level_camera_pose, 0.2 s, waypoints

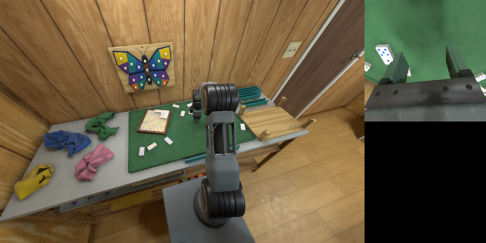R 96 616 586, 0 100 0, -3 0 -100, 71. Base. Camera 689, 0 75 67, 100 0 0
R524654396500600500497500400071 B500500500

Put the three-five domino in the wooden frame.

R536655394500600500498500400071
